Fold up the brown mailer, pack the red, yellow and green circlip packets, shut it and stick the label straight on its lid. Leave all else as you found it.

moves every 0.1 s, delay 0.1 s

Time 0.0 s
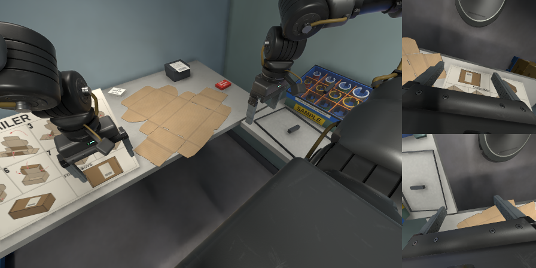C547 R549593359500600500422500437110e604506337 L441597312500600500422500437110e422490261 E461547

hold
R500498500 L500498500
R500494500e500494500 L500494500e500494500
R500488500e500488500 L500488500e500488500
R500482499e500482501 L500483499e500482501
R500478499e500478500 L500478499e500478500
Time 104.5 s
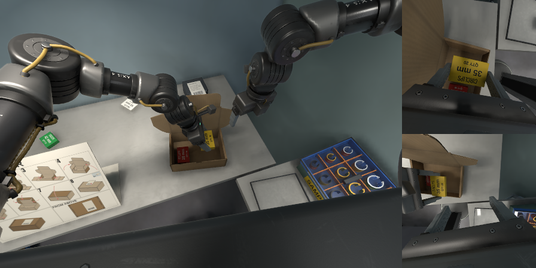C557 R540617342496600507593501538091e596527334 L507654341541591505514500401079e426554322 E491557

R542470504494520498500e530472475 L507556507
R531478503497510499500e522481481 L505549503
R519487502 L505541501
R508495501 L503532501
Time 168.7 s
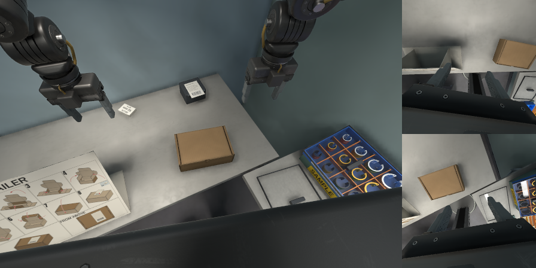C557 R545598345500600500599500515083e597502323 L426598327500600500599500515080e381506292 E491557

R499499498
R498499498 L498500498
R499499499 L498500499
hold
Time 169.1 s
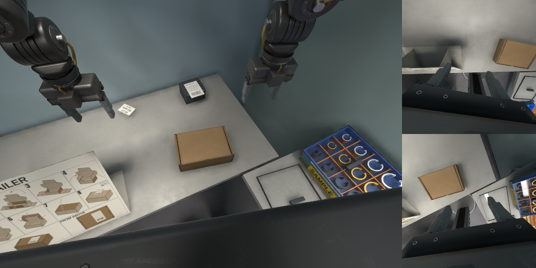C557 R545598345500600500599500515083e597503324 L426598327500600500599500515080e381506293 E491557

hold
hold
hold
B500500503
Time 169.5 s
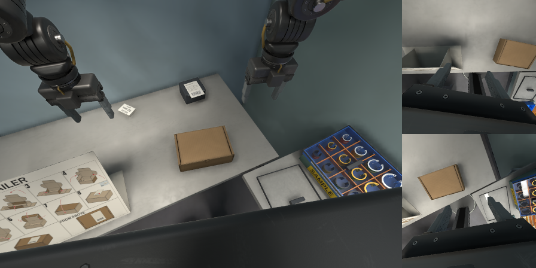C557 R544598345500600500599500515083e597502324 L426598327500600500599500515080e380506292 E491557

B500500513
B500500528
R498500500 L498500499 B500500543
R496499500500499499500 B500500554
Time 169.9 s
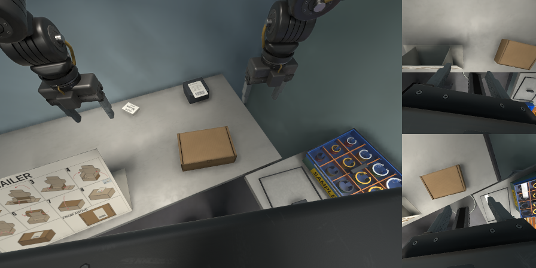C557 R544598345499600500599501515083e596502324 L426598327500600500599500515080e379506292 E491557

B500500562
L498500499 B500500569
B500500572
B500500571
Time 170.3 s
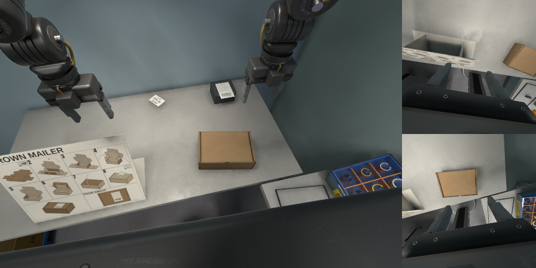C557 R544598345500600500599500516083e596502324 L426598327500600500599500515080e380506292 E491557

B500500567
B500500560
B500500552
B500500539
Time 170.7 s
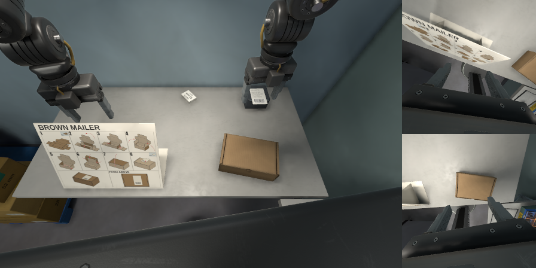C557 R544598345500600500599500515083e596502324 L426598327500600500599500515080e380506292 E491557

B500500525
R503501499 B500500511
L503500501
L503500501
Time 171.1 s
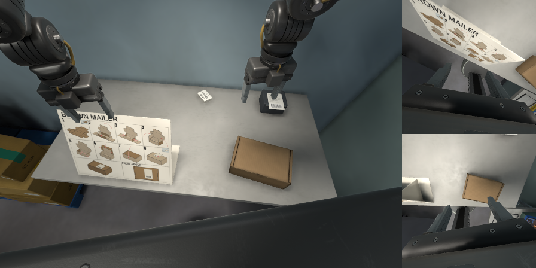C557 R544598345501600500599499516083e597502324 L426598327500600500599500515080e380506292 E491557

R501500500
hold
hold
hold
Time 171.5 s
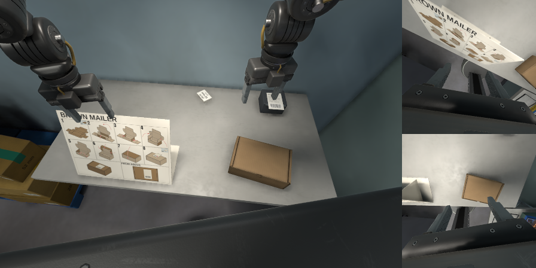C557 R544598345500600500599500515083e596502324 L426598327500600500599500515080e380506292 E491557

hold
hold
R522511507499504504497
R541522514498510510500e558538490
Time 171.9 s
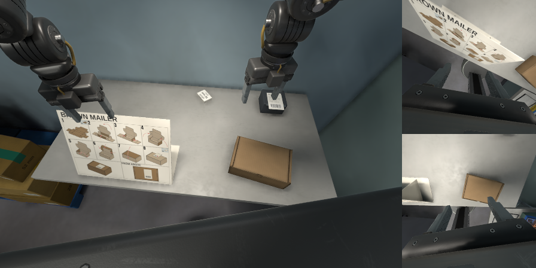C557 R544598345500600500599500515083e596502324 L426598327500600500599500515080e380506292 E491557

R549528518498518519500
R546527518498525525474
R542526519501529529500
R536524520503529529474
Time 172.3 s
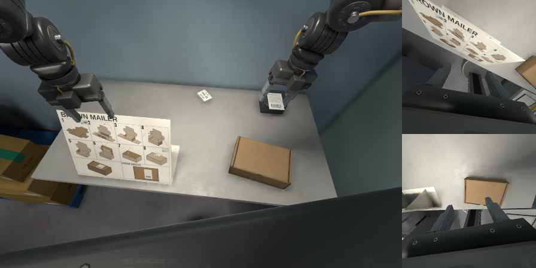C557 R561608351477597499597523493066e623520315 L426598327500600500599500515080e380506292 E491557

R534524523507529529500
R533524525509529528489
R535526528512530527500
R537526530515529526500
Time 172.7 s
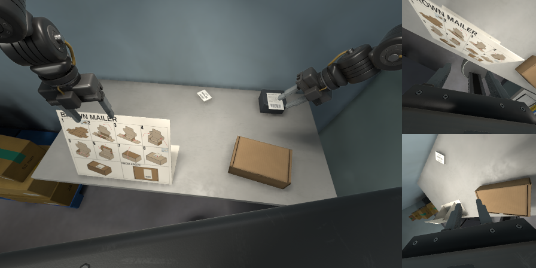C557 R576618361445580522571559461029e646541295 L426598327500600500599500515080e380506292 E491557

R536526530518528524500
R533526529519528522500
R529526529520527519500
R526526529521526516500e483539526
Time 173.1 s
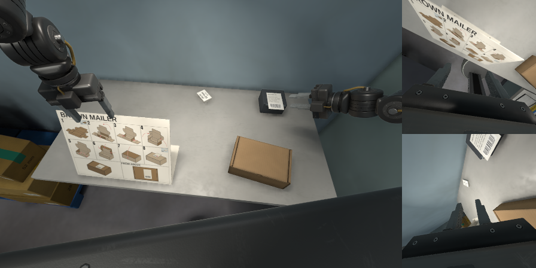C557 R590629373439551560529585457029e651554284 L426598327500600500599500515080e380506292 E491557

R523530530520523514500e475551531
R519534530516518510500e470560528
R513533524510512506500e473554518
R505523516505506503500e480535512
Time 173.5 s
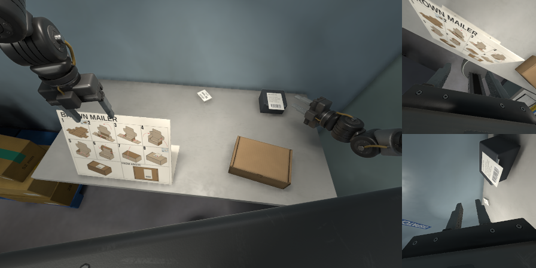C557 R602641384455523586502597476029e644572293 L426598327500600500599500515080e380506292 E491557

R499512508502502502500
R496504503
hold
hold
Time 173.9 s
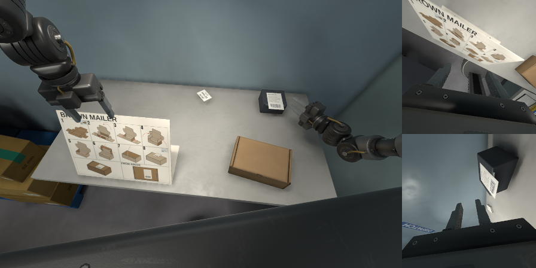C557 R603647388459517589498598480029e638581296 L426598327500600500599500515080e380506292 E491557

hold
hold
hold
R499500501
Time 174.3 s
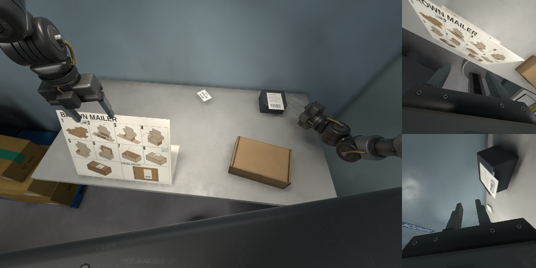C557 R603647388459517589498598480029e638581296 L426598327500600500599500515080e380506292 E491557

R499500502
hold
hold
R500500500
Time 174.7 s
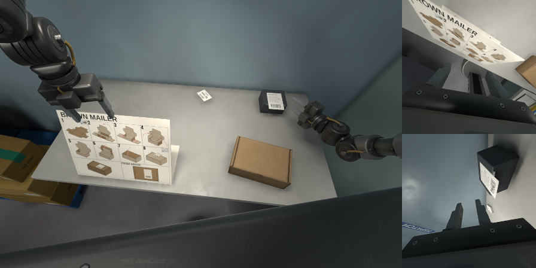C557 R603647389459517589498598480029e638582297 L426598327500600500599500515080e380506292 E491557

hold
R500503500
R502519499
R504536498
R503543500
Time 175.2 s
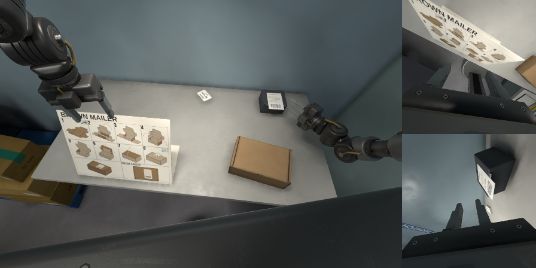C557 R603652389459517589498598480029e636584297 L426598327500600500599500515080e380506292 E491557

R501540505500501500500
R496532511
R492524516
R491514519
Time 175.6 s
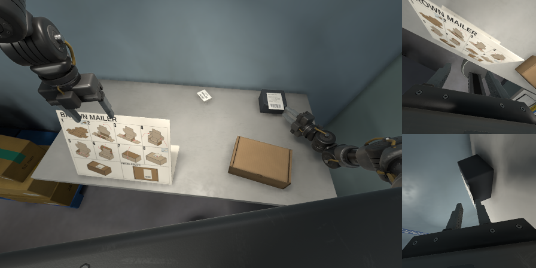C557 R603667392459517589498598480029e624601297 L426598327500600500599500515080e380506292 E491557

R492507519
R494503516
R495501511
R498499506
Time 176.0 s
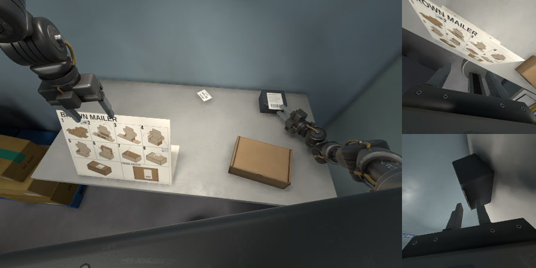C557 R600670398459517590498598480029e614609299 L426598327500600500599500515080e380506292 E491557

hold
hold
R500500500500500500470
hold
hold
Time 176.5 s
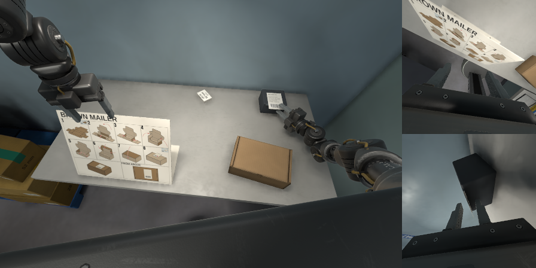C557 R599669400459517590498598480029e613610300 L426598327500600500599500515080e380506292 E491557

hold
hold
hold
hold
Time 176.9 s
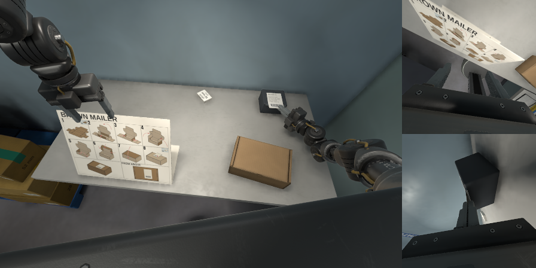C557 R600668400459516590498598481000e613610301 L426598327500600500599500515080e380506293 E491557

hold
hold
hold
R500505499
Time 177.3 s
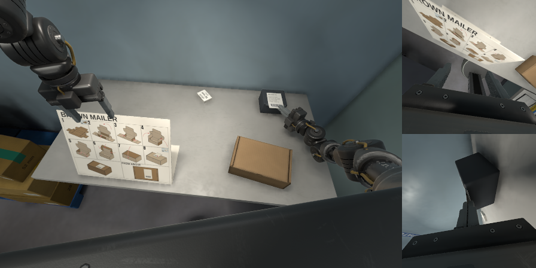C557 R600668400459516590498598482000e612610300 L426598327500600500599500515080e380506293 E491557

R500502499
R500497499
R500490499
R500482499e522472507
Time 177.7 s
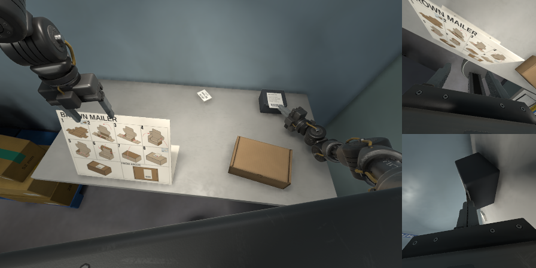C557 R599667400459517590498598481000e614608300 L426598327500600500599500515080e380506292 E491557

R500472497e527464507
R502464495e532457504
R503457493
R504455492
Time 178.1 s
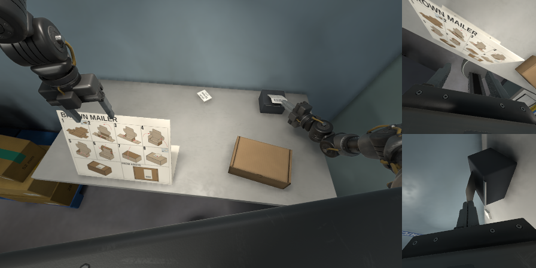C557 R600656399460517590498598480000e625595303 L426598327500600500599500515080e380506292 E491557

R503463493
R502475495
R500487497
hold
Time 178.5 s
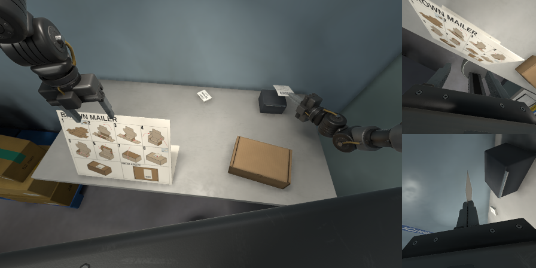C557 R601643396460517590498598480000e636580300 L426598327500600500599500515080e380506293 E491557

hold
hold
hold
R488499477500502500500
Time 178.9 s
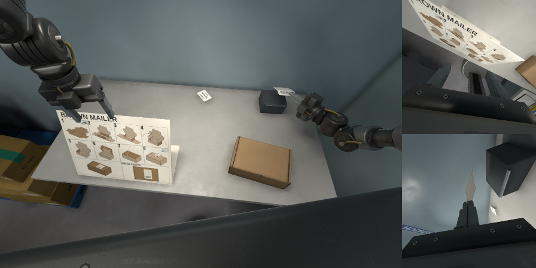C557 R601642396459517590498598480000e637579300 L426598327500600500599500515080e380506292 E491557

R477499454500504500500e513493485
R471498440500506500500e513496483
R471497439501507500500
R472498441501508500500
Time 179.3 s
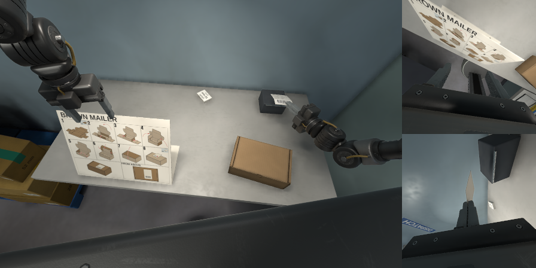C557 R592642378465518592497598480000e641577295 L426598327500600500599500515080e380506292 E491557

R473499443500508500500e502524478
R474499447500508500500e500531474
R478498452500507500500e497534472
R480498457501505501500e495533473
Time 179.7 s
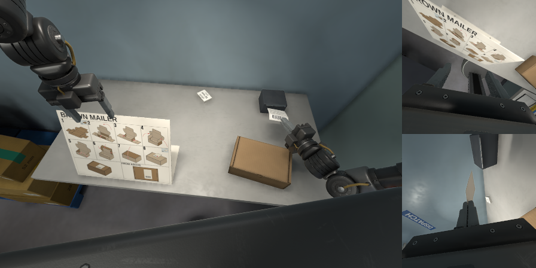C557 R582641356475518595495598480000e642585286 L426598327500600500599500515080e380506292 E491557

R483499464e495527475
R490500479501501500500e497517484
R496500492
hold
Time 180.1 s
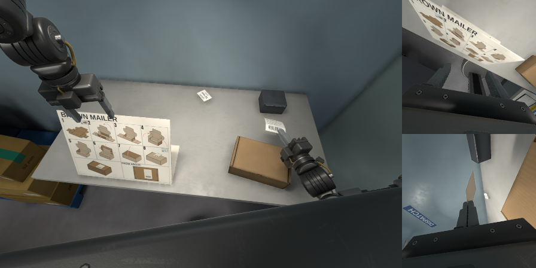C557 R576640344478517596494598481000e641595278 L426598327500600500599500515080e380506293 E491557

hold
hold
R499500500
R498500501 B500500499
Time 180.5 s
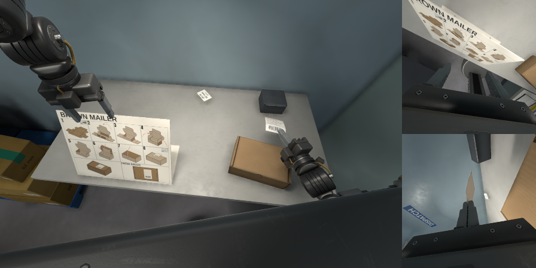C557 R576640344478517596494598481000e640595277 L426598327500600500599500515080e380506292 E491557

L501500501 B500500497
R499500501 L502500502 B500500496
R498500501 L503500502500501500500 B500500494
R497500502500499500500 L503500501 B500500493
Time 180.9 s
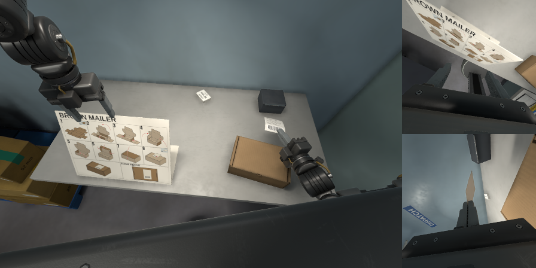C557 R576641345478517596494598481000e640596278 L426598327500600500599500515080e381506292 E491557

R496500502 L503500501 B500500492
R494499503500498500500 L502500501 B500500491
R492500504 L501500502500501500500 B500500490
R491500505500498500500 L502500502 B500500488
